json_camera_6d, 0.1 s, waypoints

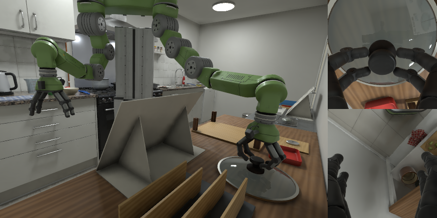R -469 15 695, -4 97 22, 100 5 -1, 126, tips 18 -74 147, 18 74 147, -18 74 147, -18 -74 147. L 316 186 564, -4 97 23, -53 -21 82, 39, tips 19 28 130, 18 -28 130, -18 -27 130, -18 27 130. Base. Camera 1192, 4 -97 -22
{"right": {"position": [-0.469, 0.015, 0.695], "rotation": [0.023, -0.222, 0.975, 0.999, 0.049, -0.013], "gripper": 0.126, "thumb": [0.018, -0.074, 0.147], "index": [0.018, 0.074, 0.147], "middle": [-0.018, 0.074, 0.147], "ring": [-0.018, -0.074, 0.147]}, "left": {"position": [0.316, 0.186, 0.564], "rotation": [-0.845, 0.084, -0.529, -0.533, -0.214, 0.818], "gripper": 0.039, "thumb": [0.019, 0.028, 0.130], "index": [0.018, -0.028, 0.130], "middle": [-0.018, -0.027, 0.130], "ring": [-0.018, 0.027, 0.130]}, "base": [0.000, 0.000, 0.000]}

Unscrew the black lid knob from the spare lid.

{"right": {"position": [-0.470, 0.015, 0.695], "rotation": [0.023, -0.222, 0.975, 0.999, 0.047, -0.013], "gripper": 0.126, "thumb": [0.018, -0.074, 0.147], "index": [0.018, 0.074, 0.147], "middle": [-0.018, 0.074, 0.147], "ring": [-0.018, -0.074, 0.147]}, "left": {"position": [0.315, 0.185, 0.564], "rotation": [-0.969, 0.013, -0.247, -0.243, -0.230, 0.942], "gripper": 0.040, "thumb": [0.019, 0.027, 0.130], "index": [0.018, -0.028, 0.130], "middle": [-0.018, -0.027, 0.130], "ring": [-0.018, 0.027, 0.130]}, "base": [0.000, 0.000, -0.001]}
